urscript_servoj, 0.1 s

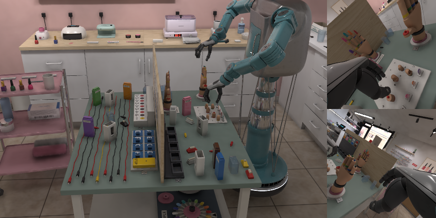R joints 50 75 -90 129 -24 -25 101, 385 -196 207, 28 36 -89, 84 36 41, 58, tips 15 10 124, 21 83 125, 4 83 125. L joints 65 60 -108 115 13 -42 75, 388 235 94, -2 1 -100, -94 34 2, 30, tips 15 -24 124, 21 -69 125, 5 -70 125. Torso joints 417. Base. Camera 765 1960 921, -5 -89 -45, -100 5 0
servoj([0.8644, 1.3130, -1.5752, 2.2555, -0.4121, -0.4387, 1.7674]) # right
rq_move(100) # right
set_thumb([0.015, 0.010, 0.124]) # right
set_index([0.021, 0.083, 0.125]) # right
set_middle([0.004, 0.083, 0.125]) # right
servoj([1.1277, 1.0518, -1.8931, 2.0143, 0.2312, -0.7244, 1.3092]) # left
rq_move(175) # left
set_thumb([0.015, -0.024, 0.124]) # left
set_index([0.021, -0.069, 0.125]) # left
set_middle([0.005, -0.070, 0.125]) # left
set_torso([0.417])
set_base([0.000, 0.000, 0.0000])

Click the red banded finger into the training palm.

servoj([0.8630, 1.3118, -1.5751, 2.2539, -0.4140, -0.4387, 1.7686]) # right
servoj([1.1022, 1.0901, -1.9302, 1.9259, 0.1575, -0.5990, 1.3459]) # left
